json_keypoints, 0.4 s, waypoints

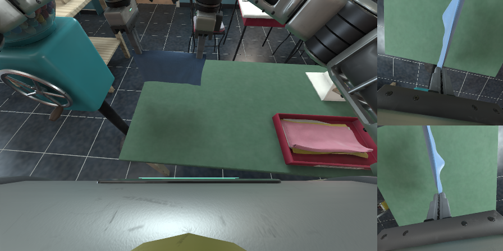R 521 -37 200, 0 7 -100, 100 -8 -1, 2. L 545 175 200, -1 -7 -100, -100 8 1, 2. Base. Head 0 62. Camera 105 0 461, 47 0 -88, 0 -100 0
{"right": {"points": [520.5, -45.9, 319.3, 509.5, -36.5, 199.7, 531.5, -38.2, 199.6]}, "left": {"points": [546.8, 183.4, 319.3, 534.4, 176.1, 199.7, 556.3, 174.4, 199.5]}, "base": [0.0, 0.0, 0.000], "head": [0.000, 1.081]}

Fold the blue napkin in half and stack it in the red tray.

{"right": {"points": [520.0, -46.0, 319.6, 508.4, -36.6, 200.0, 531.7, -38.4, 199.8]}, "left": {"points": [545.8, 183.3, 319.5, 532.8, 176.2, 199.9, 556.1, 174.3, 199.7]}, "base": [-60.5, 0.0, 0.000]}
